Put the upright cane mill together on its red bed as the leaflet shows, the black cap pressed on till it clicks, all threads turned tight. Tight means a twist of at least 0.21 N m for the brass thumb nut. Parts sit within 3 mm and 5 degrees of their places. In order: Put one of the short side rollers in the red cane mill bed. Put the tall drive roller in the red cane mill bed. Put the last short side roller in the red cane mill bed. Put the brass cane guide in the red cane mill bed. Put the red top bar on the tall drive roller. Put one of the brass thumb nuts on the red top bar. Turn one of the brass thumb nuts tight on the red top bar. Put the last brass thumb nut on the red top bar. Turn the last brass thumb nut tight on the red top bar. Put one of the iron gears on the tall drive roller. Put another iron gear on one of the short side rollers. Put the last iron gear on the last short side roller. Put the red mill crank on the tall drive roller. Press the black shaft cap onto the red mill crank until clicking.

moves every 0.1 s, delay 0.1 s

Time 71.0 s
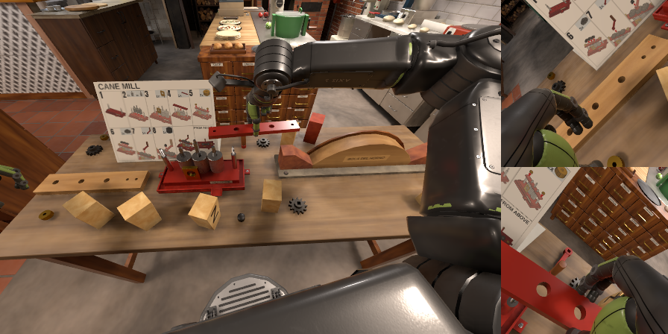C549 R500575355500600499487501599038t515520624i525573625m505573625r490543556l478542551e582523315 L341595306501600500483500401041t515480624i524425625m506424625r490460565l478461559e367547214

R457495495500502500500e455494510 L489544497t500502500i500499500
R457495495500502500500e453495507 L497541497
R457496495500502500500e453497504 L500531498500500501500
R457495495501502501500e453498502 L501516499
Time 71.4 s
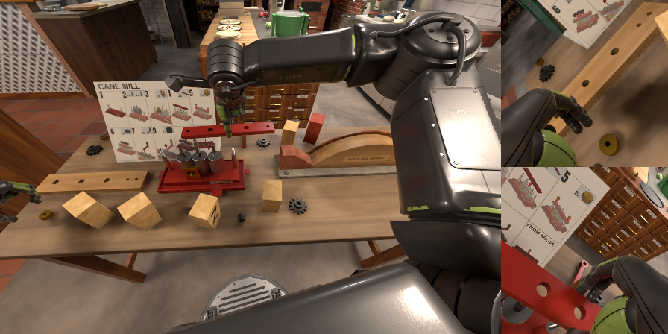C549 R480575353501600499490501599038t515520624i525573625m505573625r490543556l478542551e563520319 L336613305501600500481500402045t515483624i524423625m506423625r490460566l478461560e367548219

R457495495501502501500i496476493m500478490e453499499 L502503499
R457495495500502501500e452501497
R459497495500502500500e454504495
R471504497e466506496
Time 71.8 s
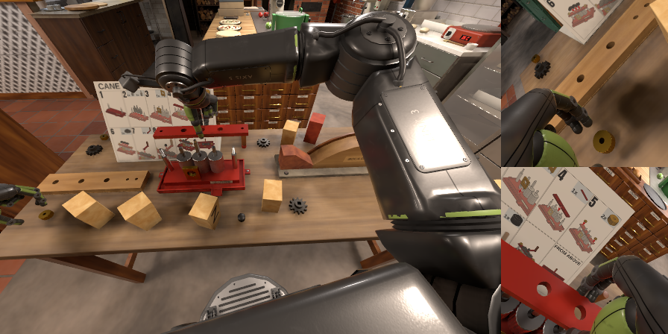C549 R461575351500600499493501600038t515520624i523573626m506573625r490543556l478542551e543520319 L336616305500600500481500402045t515483624i524423625m506423625r490460566l478461560e367549220

R485513498501501501500e480509499
R496509499e491506500
Re496502500
hold
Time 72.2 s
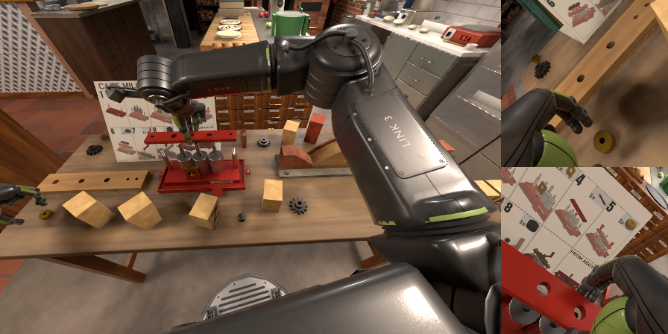C549 R454580351500600500494500600038t515520624i523573626m506573625r490543556l478542551e534523318 L337616305500600500481500402045t515483624i524423625m506423625r490460566l478461560e368549220

R502495498500500500500
R501496499
R501496499
R502496499 L503498500
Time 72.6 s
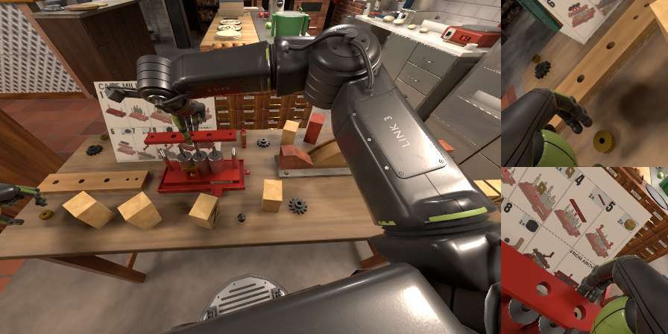C549 R454580351500600500494500600038t515520624i523573626m506573625r490543556l478542551e533524319 L337616305500600500481500402045t515483624i524423625m506423625r490460566l478461560e367549220

R503496500 L504497500
R503496500
hold
hold
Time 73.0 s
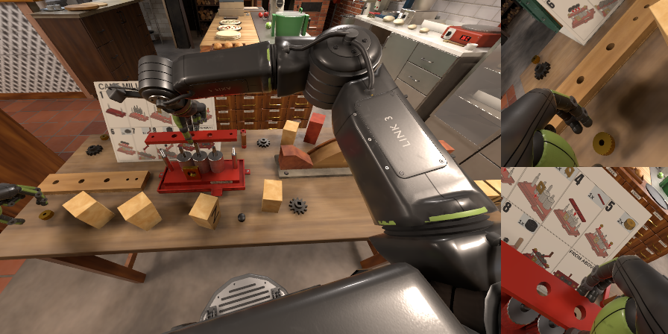C549 R454580351500600500494500600038t515520624i523573626m506572625r490543556l478542551e534524319 L337615305500600500481500402045t515483624i524423625m506423625r490460566l478461560e367549220

R503498500500499502500 L505504502
R504500500499498503500 L508510505
R505502500 L507514504
R503503500500499501500t503543483i498477493 L504515501
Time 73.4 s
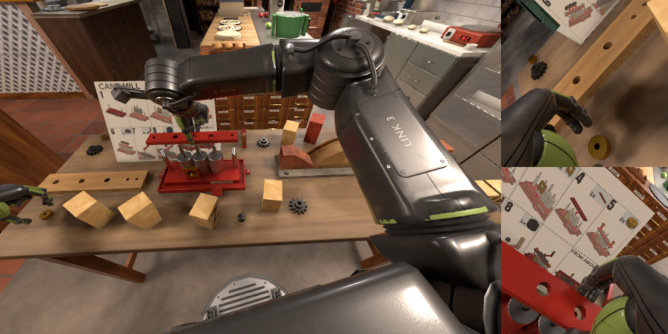C549 R455581352498600499493501600038t515520624i523573626m506573625r490543556l478542551e536524320 L339619307501600500481500402045t515483624i524423625m506423625r490460566l478461560e367549221

R501504499 L501516499
R501504498 L500515498e500508506
R501504498e498504500 L501508498e500507504
R502504499e497503501
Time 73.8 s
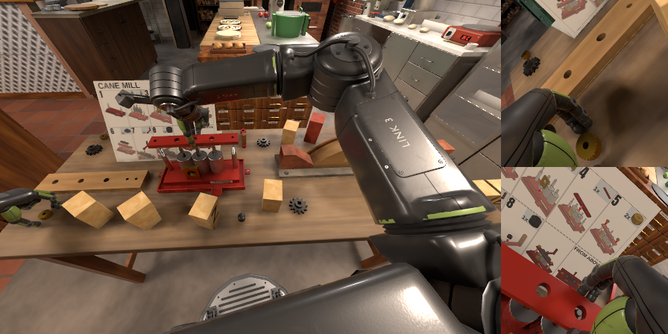C549 R455584351497600499492501600038t514520624i523573626m506573625r490543556l478542551e536525320 L339624307501600501481501402046t515484624i524423625m506423625r490460566l478461560e367550224

R500503500e497501501
R500504499e497502500
R501500499e498501500
R501497499e498501500 Li500499500
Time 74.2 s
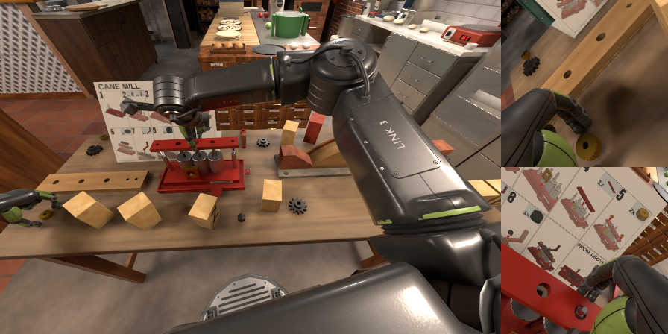C549 R455588352497600499492501600038t514520624i523573626m506573625r490543556l478542551e535527321 L338625307501600500481501402046t515484624i524423625m506423625r490460566l478461560e367551224

Re498498499
L502503498
hold
hold
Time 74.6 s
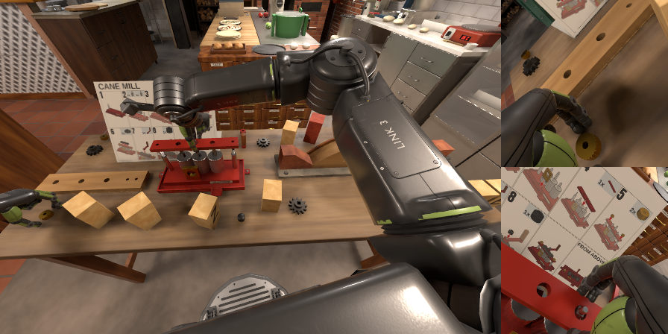C549 R455588352497600499492501600038t514520624i523573626m506573625r490543556l478542551e535527321 L338625308501600500481500402046t515484624i524423625m506423625r490460566l478461560e367551224

R501496500500501500500 Lt500499500i500499501
R501496500500502500500
hold
hold
R500500499500501500500 L502503498499501501500t500498500
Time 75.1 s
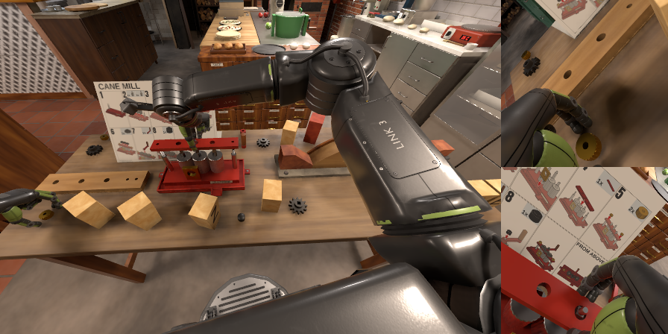C549 R455588352497600499494501600038t514520624i523573626m506573625r490543556l478542551e535527321 L338625308501600501481501402046t515484624i523423626m506423625r490460566l478461560e367551224

R500503499
R501503499500501500500 Li501498500
R502500499
R501499499500499500500
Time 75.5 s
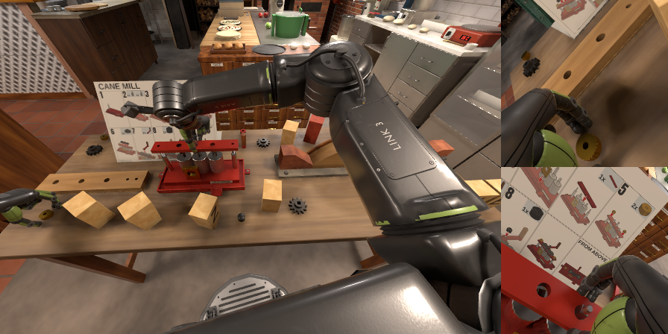C549 R454590352497600499495501600038t514520624i523573626m506573625r490543556l478542551e534529321 L338625308500600501480501402045t515484624i523424626m506423625r490460566l478461560e367551224

hold
R501497500500501500500 Lt499499500
R501497499501503500500 Li500497500
R501498499500501500500
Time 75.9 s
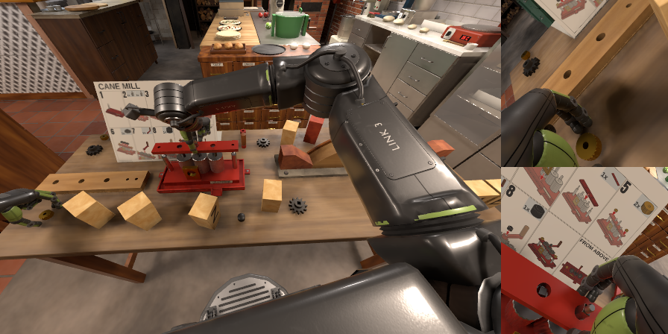C549 R454591352498600498495501600038t514520624i523573626m506573625r490543556l478542551e534529321 L338625308500600501481501402045t515484624i524423625m506423625r490460566l478461560e367551224

R501498499500499500500
hold
hold
hold
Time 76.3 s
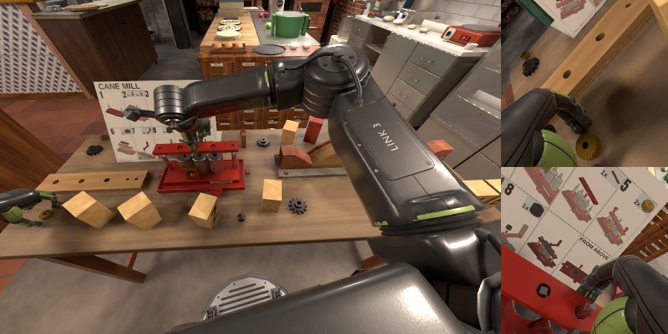C549 R454592352498600499496501600038t513520624i523573626m506573625r490543556l478542551e533529321 L338625308500600500481500402045t515483624i523423625m506423625r490460566l478461560e367551224

R501499500
R500502500500499500500 Li501497501
R500503501
R501501501
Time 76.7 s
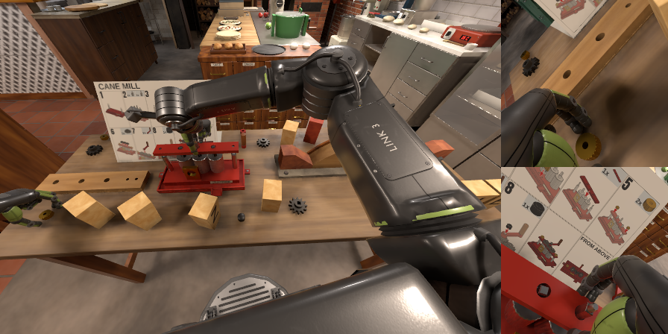C549 R454593352498600499495501600038t513520624i523573626m506573625r490543556l478542551e533530321 L338625308500600500481500402045t515483624i523423625m506423625r490460566l478461560e367551224

R501500499
R501499498
R501499497 Lt499500500
R501498497
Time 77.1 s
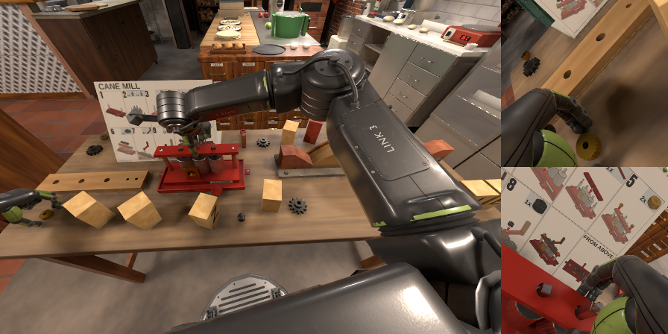C549 R454595352498600499495501600038t514520624i523573626m506573625r490543556l478542551e533531321 L338625308500600501481501402045t515483624i524423625m506423625r490460566l478461560e367551224

R501499498
R501501500
hold
Rt506543482i499478493
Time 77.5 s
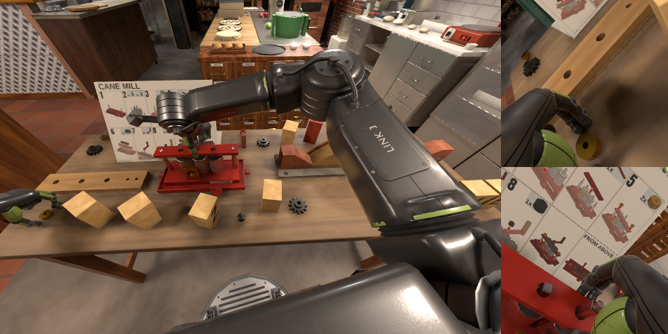C549 R454595352498600499495501600038t514520624i523572626m506573625r490543556l478542551e533531322 L338625308500600501481501402045t515483624i524423626m506423625r490460566l478461560e367552224

hold
Lt499501501
hold
R501498500
R501496500 L501504498t500501500
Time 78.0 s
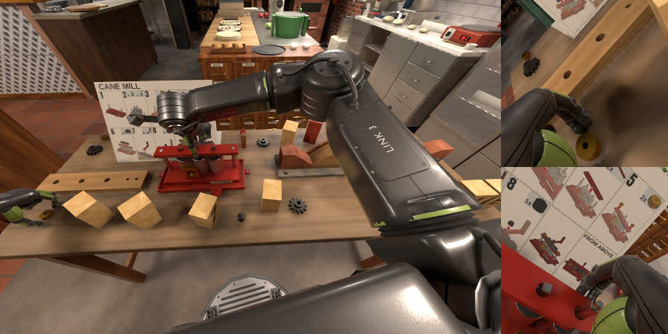C549 R454595352498600499495501600037t514520624i524572625m506572624r490543556l478542551e533531322 L338625308500600501481501402045t514483625i524422626m506423625r490460566l478461560e367552225

R501497501
R501498503
R501498501 Lt500501500i500497500
R501498498
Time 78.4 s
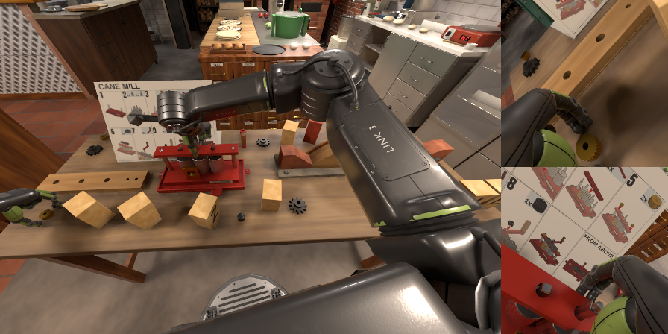C549 R454595353498600499495501600038t515520624i524572625m506572624r490543556l478542551e533531322 L338625308500600501480501402046t515483625i524422626m506423625r490460566l478461560e367551225

R501498496
R501498495 Li500498499
R499498496
R498498498 Lt500501499i500498500
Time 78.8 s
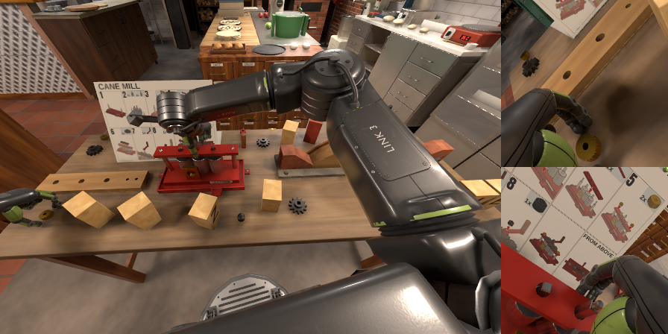C549 R454595352498600499495501600038t515520624i524572625m506573625r490543556l478542551e533531321 L338625308500600500480500402046t515484625i524422625m506423625r490460566l478461560e367551224

R499498499 Li500501500
R501498500 L501503497t501500500i500502501
R503498501 Lt501496500i499501501m500501500r500500499
R504498502 Lt501491499i499504500m500504499r500500498l501500498
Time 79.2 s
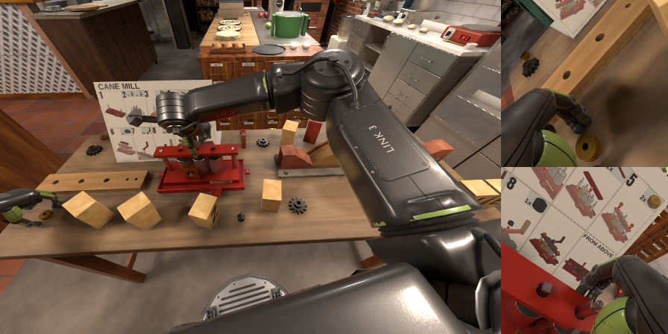C549 R454595352498600499495501600038t514520624i524572625m506572624r490543556l478542551e533531321 L338625308500600501480501402048t515485624i524420625m506423625r490460566l478461560e367552224

R503498500 Lt501486499i499506500m500506499r500500497
R502497498 Lt501490499i499507499m500504499r500500497l501500497
R500495498 Lt500496500m500503500r500500497
R499494499 Lr500500497l501500497
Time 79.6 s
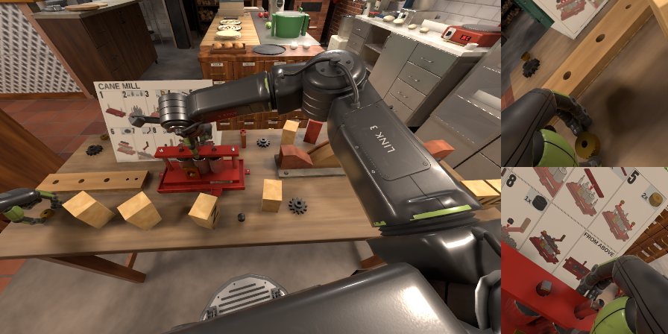C549 R455596352498600498495501600038t515520624i524572625m506573625r490543556l478542551e534531321 L339625308501600501480501402034t516474623i524422625m506428624r490460564l479461558e367552224

R497494500 Lt499506501i500502500m500496501r500500497
R497495501 Lt499507501r500499498l500499498
R499497500 Lt499508501
R501498499 Lm500498500r500499501l500499501
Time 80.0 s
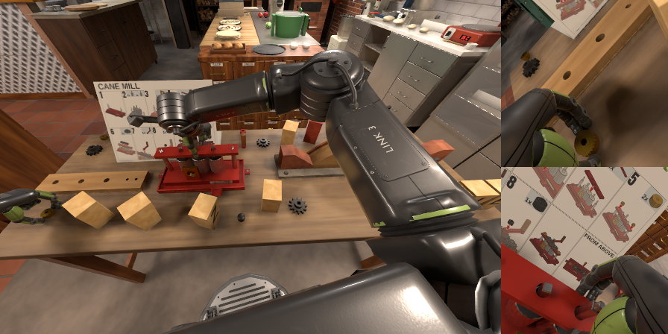C549 R454596352498600498495501600038t514520624i524572625m506572625r490543556l478542551e533531321 L338625308500600501480501402034t516474623i523424625m506426625r490460560l479461555e367552224

Lt500506501i500500501r500500502l500500502
R501497499 Lt500506501m500499500r500500503
Ll500501502
hold
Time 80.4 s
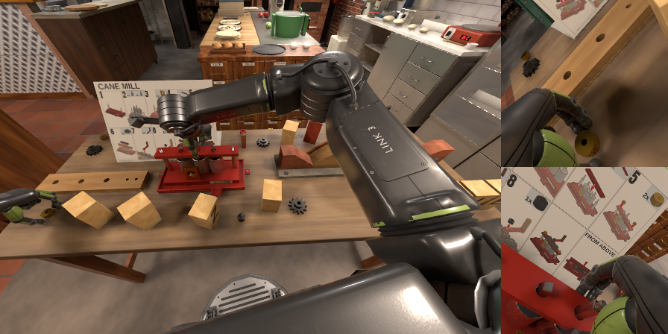C549 R454597352498600499495501600038t514520624i524572625m506573625r490543556l478542551e533532321 L338625308500600501480501402039t515478624i524424625m506424625r490459562l479460556e367551224

Lt500503500r500500501
R500499499 Ll500500501
R500501499 Lt500503500r500500501
R500503499 Lm500499500
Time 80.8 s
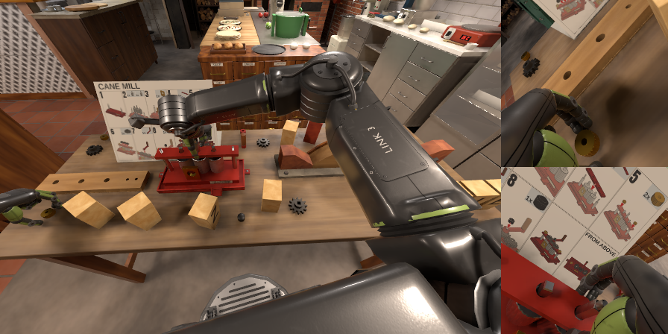C549 R454598352498600499495501600038t514520624i524572625m506573625r490543556l478542551e533532321 L338625308500600501480501402042t515481624i523424626m506424625r490459564l478461558e367552224

R500502499
R500500498
hold
hold
L501500497t500493500i500504500m500507500
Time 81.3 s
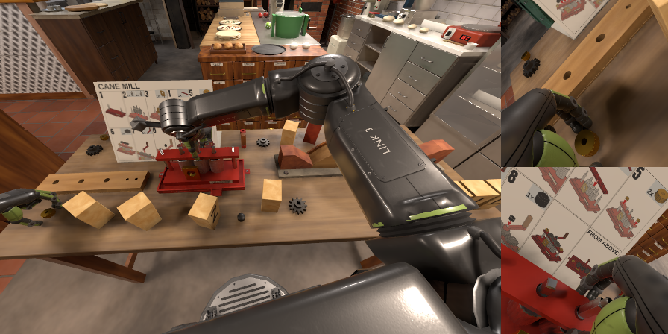C549 R454599352498600499495501600038t514520624i524572625m506573625r490543556l478542551e533533322 L338625308500600501480501402043t515481624i523424626m506423625r490459564l478461558e367552224

L501497497t501487499i500507499m500510499r500500499l501500499
Lt501482497i499510498m500511498r500500497l501499498
R501498499 Lt501486497m500508498l501499498
Rt507543482i498479494m499478492 Lt500488497i500506499m500508498r500500497l500500498
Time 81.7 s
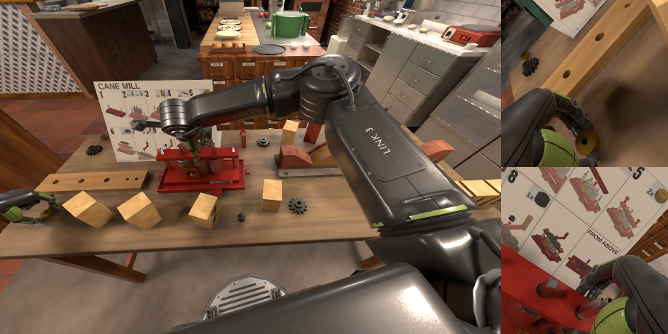C549 R454599352498600499495501600038t514520624i524572625m506573625r490543556l478542551e533533322 L339625307500600500480500402024t516470623i523430624m506431624r490459562l479460556e367551223

Lr500500497l500500498
Lt500488497i500507499m500508498l500500498
Lt501487496m500508498r500499497l500499498
Lt501486496m500509498l500499498
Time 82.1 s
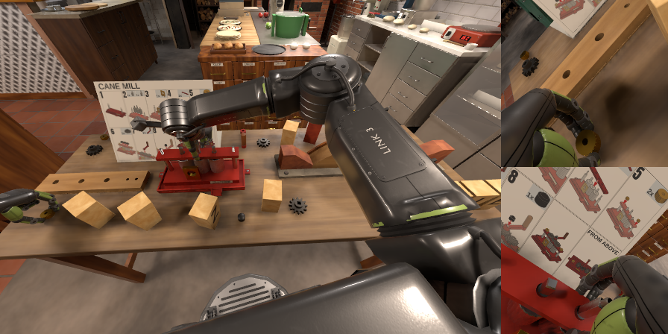C549 R455599352498600499495501600038t514520624i524572625m506573625r490543556l478542551e533533322 L339625307500600500480500402023t516470624i524432625m506432625r490459559l479460554e367551223

Li499506499r499499498l500499498
hold
hold
Lm499509497r500499499l500499499
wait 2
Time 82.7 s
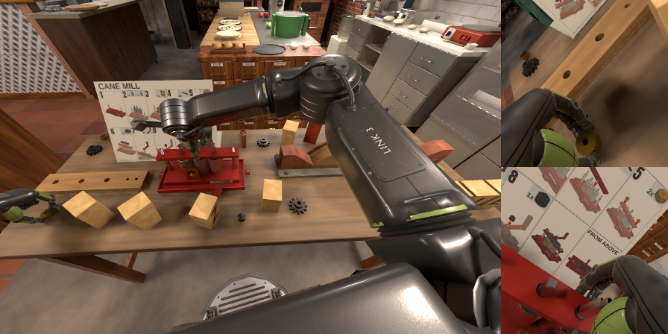C549 R455599352498600499495501600038t514520624i524572625m506573625r490543556l478542551e533533322 L339625307500600500480500402023t516470624i524432625m506433625r490458557l478458552e367551223

R500501499t503524494i499489498m500488497
Rt499500500i500499500m500499500 L501498499
Rt500498500i500502500m500502500
Rt500497500i500504500m500504500
